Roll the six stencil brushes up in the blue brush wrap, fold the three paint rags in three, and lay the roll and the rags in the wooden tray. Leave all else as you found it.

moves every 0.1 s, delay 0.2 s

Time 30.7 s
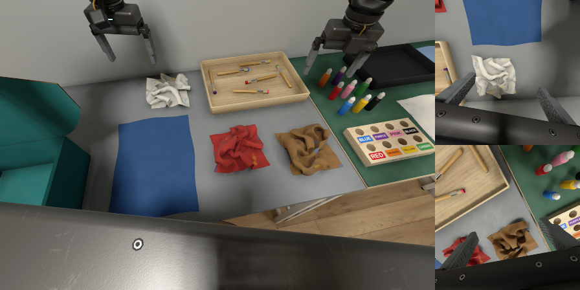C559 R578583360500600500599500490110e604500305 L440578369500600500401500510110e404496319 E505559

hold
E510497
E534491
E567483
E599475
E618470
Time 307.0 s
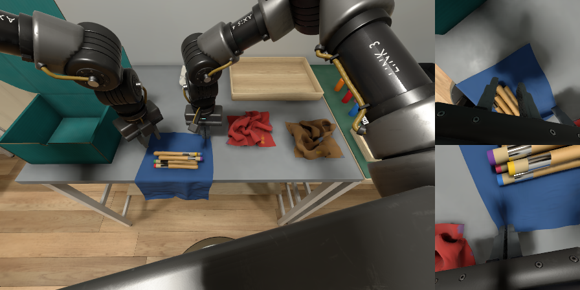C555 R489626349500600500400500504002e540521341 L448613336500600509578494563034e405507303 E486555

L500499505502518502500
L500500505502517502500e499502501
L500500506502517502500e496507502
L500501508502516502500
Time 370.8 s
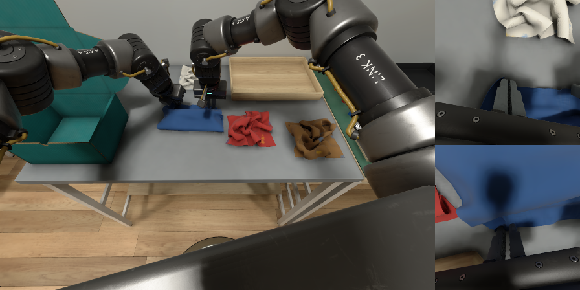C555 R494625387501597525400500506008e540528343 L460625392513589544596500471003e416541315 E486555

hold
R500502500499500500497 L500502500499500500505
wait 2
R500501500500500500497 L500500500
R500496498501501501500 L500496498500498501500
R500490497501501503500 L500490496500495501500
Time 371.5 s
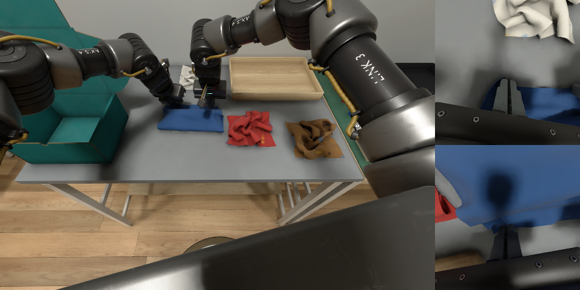C555 R494625387501597524400500505002e540528343 L460625392513589543596500471003e417541315 E486555

R501482495502501506505 L500482494500492502500e505481499
R501476494503501507500 L500476492499490503500e510479500
R501474493503501508500 L501474491499490503500e510478499
R500474494502501508500 L500474492499490503500e509480498
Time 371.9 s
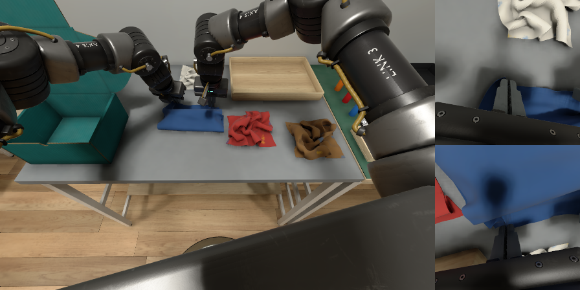C555 R494619385496596527400494507002e547524343 L460619390507590544598502480003e418535315 E486555

R500474495501499507500 L499474494500492503500e508482498
R500473497502498506500 L499474494499494503500e507482497
R501474497502497506500 L499474495499495502505
R501474498502496506500 L498474496499496502500
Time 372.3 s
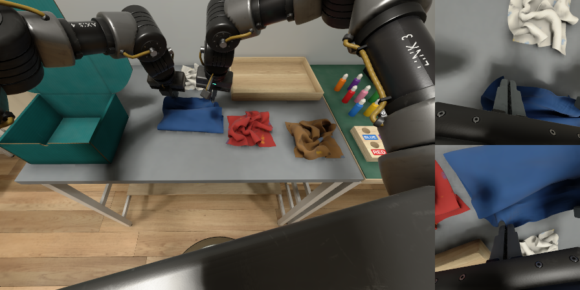C555 R494609383486594530402484506002e556517342 L460608387499590544599506491002e421528314 E486555

R500476500502496505500 L498476498500497502500
R500478502501497504500 L498478500500497502500
R500482505501497503500e510491496 L498482502
R500485508501497503500e506491496 L499485505499498501500
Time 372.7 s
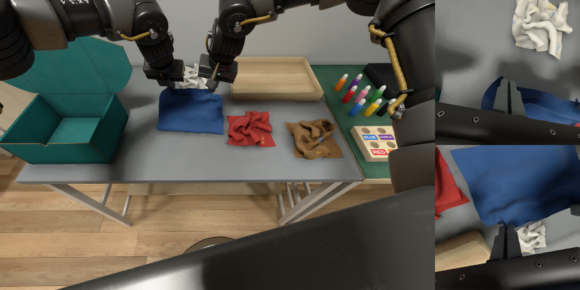C555 R494599383478592531403477501002e563512341 L459599386494590543600508496002e423521313 E486555

R501490509e503495498 L499489507499498501500
R500492509500499501500 L499492508500498501500
R501495508 L499495507
R500496506500499500500 L499496506
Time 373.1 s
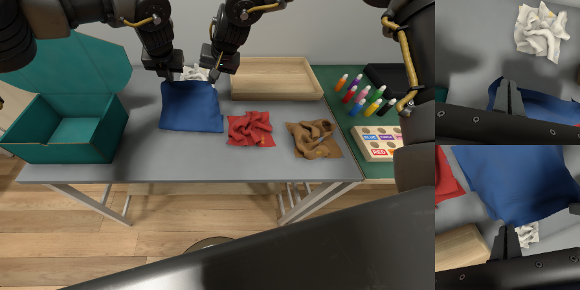C555 R494594386475591531403474498002e565510340 L459594388492590542600509499002e427519312 E486555

hold
hold
L500500500
hold
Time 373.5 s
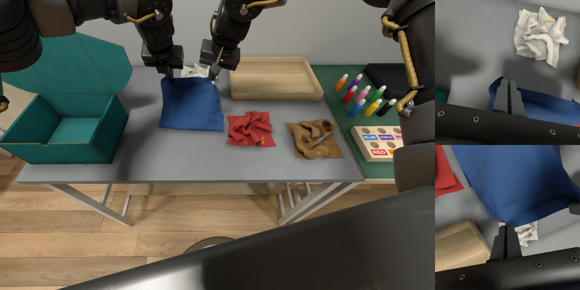C555 R495593388474591531404474497002e565510339 L459593390492590542600509499002e429519312 E486555

hold
R500498503 L500498502
R501495506501500500500 L500496504501499500500
R501494508502499500500 L500494507
R501494508 L499493508502499500500
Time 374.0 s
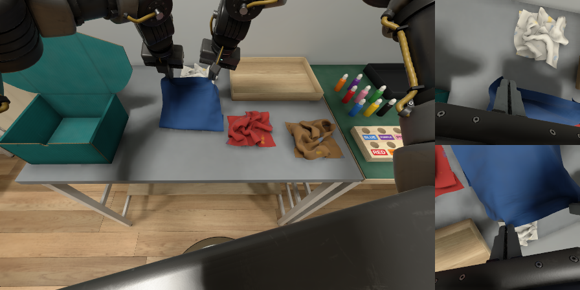C555 R495592389474591531404474497002e565510339 L459592391492590542600509499002e429519312 E486555

R500493508 L499493508
R500493507501499500500 L499494507502499500500
R500494507 L499494506
R501495506501500500500 L499495505
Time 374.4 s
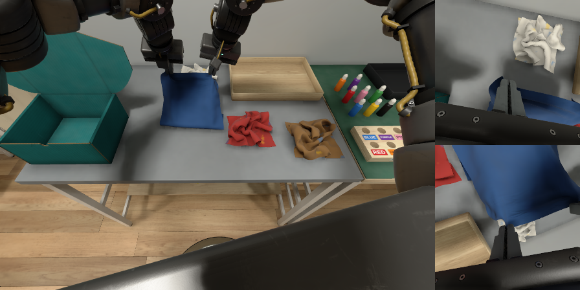C555 R495590392474591533404474495002e564509339 L459590394492589544600509501002e431519312 E486555

R501496505501500500500 L500496504
R501497504 L500497503501499500500
L499498502
hold
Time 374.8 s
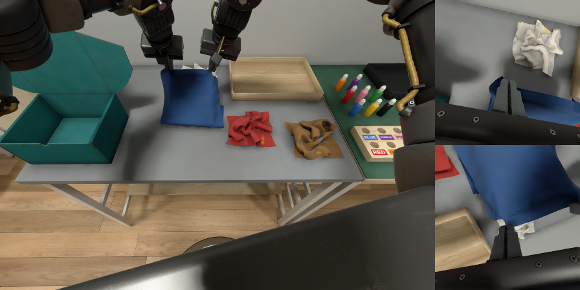C555 R495588394474590534404474495002e564509339 L459588396491589545600509501002e433519312 E486555

hold
hold
hold
R500499494 L499499494
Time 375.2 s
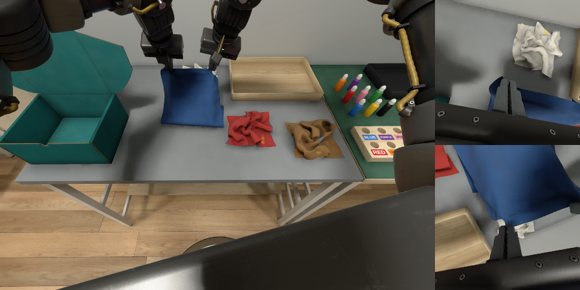C555 R495588394474590534404474495002e564509339 L459588396492589545600509502002e433519312 E486555

R500498487 L499498487499501500500
R500496478 L499497479
R499495471501501499500 L499495473499501500500
R499495467 L499494468499501499500
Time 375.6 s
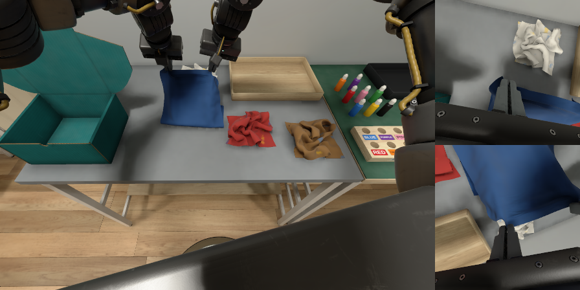C555 R495588390474590534404474495002e566507338 L458587391492589545600509501002e428517311 E486555

R499496465 L498495465499502499500
R499496464499501500500e503488493 L498497464498502499500
R498497464e500487493 L498497464498501499500e477488490
R499498464 L499497464498501498500e481483488
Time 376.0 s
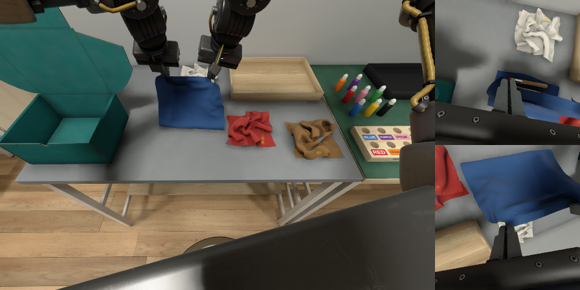C555 R494586376474590535403474496002e568503336 L458586378494590544600507498002e417512308 E486555

R499499464500500499500 L499499463498501498500e481483487
R499501464 L499502463497501497500e481488488
R498504464499500498500 L498504463497501497500
R498508465 L498507464497501497500
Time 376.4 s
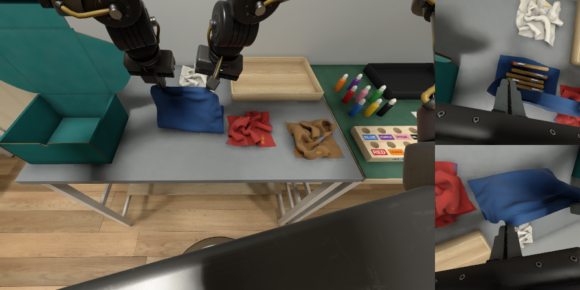C555 R493585362475590535403475496002e567499334 L457585364497591542600504497002e409506304 E486555

R498511466498500499500 L498511465497501498500
R499514467 L499515466496501498500
R500516468498500499500 L500517467496501498500
R499518468498500499500e480500500 L499518468496501497500
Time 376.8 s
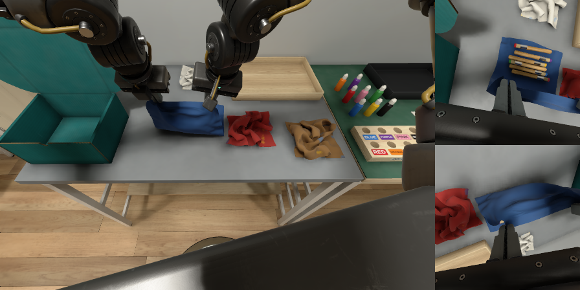C555 R493589348476591534403476497002e563498333 L457589350501592539600501496002e403507302 E486555

R498518469498500499500 L498518469496501497500
R498520470497500499500 L498520470496501498500
R499523472496501499500 L499523472495501498500
R500525476496501499500 L500525475494501499500
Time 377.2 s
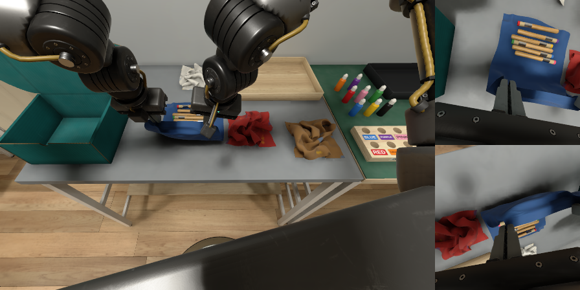C555 R492597336478592531403477498002e555499334 L456597338505594534600497494002e398511301 E486555

R500525478496500499500 L500525478494501499500
R499523481496500499500 L499523481494501499500e497513504
R499522482496500499500 L499521483495500499500e496512503
R499518485497500499500 L499518485496500499500e497512503
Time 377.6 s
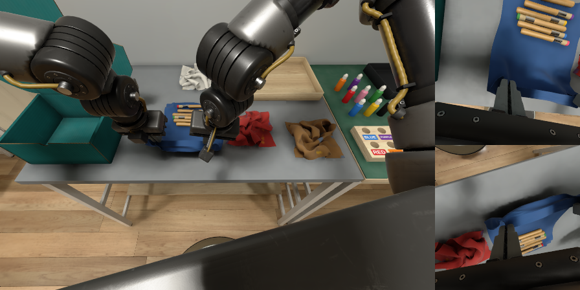C555 R492607326479594526402478500002e547505336 L456607329507596526600495493002e395517303 E486555

R499515488497500499500 L500516487496500499500e497512503
R500512491 L500512490e498508502
R500509493498500500500 L500509493498500500500
R500505496499500500500 L500505496
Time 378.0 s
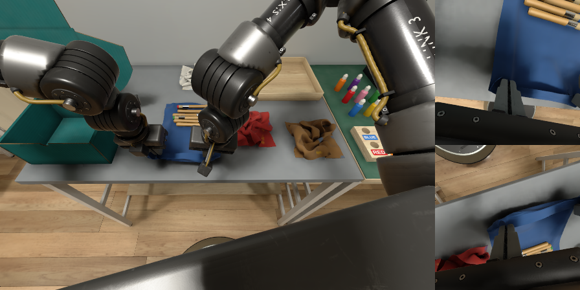C555 R491613321480595522402480501002e542510337 L455613323508597521600493494002e395521304 E486555

L500501498499500500500
hold
L500500500
hold
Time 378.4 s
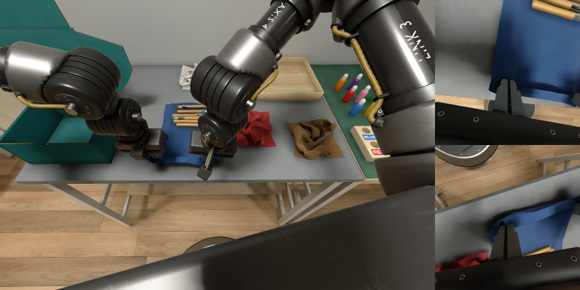C555 R491614320480596522402480501002e541511338 L455614322508598520600493494002e395522304 E486555

R500500499
R500502496 L500502496
R500505492499500500500 L499505492499500500500
R500508489498500500500 L499508489498500500500
R500509487498500500500 L499509488498500500500
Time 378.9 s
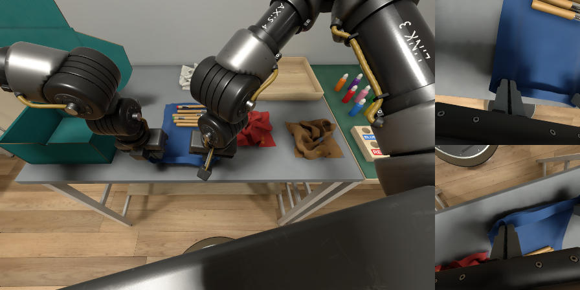C555 R491615320480596521402479501002e540511338 L455615321508598520600493494002e394523304 E486555

R499509486498500500500 L500509486498500500500
R499509485498500500500 L500508485498500500500
R499507486498499500500 L499507485498500500500
R500506486498499500500e490502498 L499506485498500500500
